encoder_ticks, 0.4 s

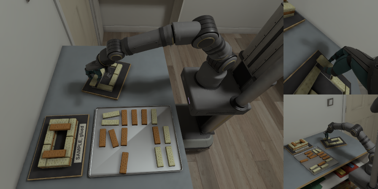R joints -23 40 -23 73 -2 34 27, 657 53 61, 3 -1 -100, 96 -27 3, 10, tips 13 24 104, 13 56 105, 6 38 53. Torso joints 469. Base. Camera 498 519 631, -8 -55 -83, -100 6 6
1786,2505,1785,2873,2028,2432,2355,10,13,24,104,13,56,105,6,38,53,469,0,0,2048

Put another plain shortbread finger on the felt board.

1801,2520,1788,2880,2033,2410,2351,0,14,34,102,14,46,103,6,38,53,469,0,0,2048
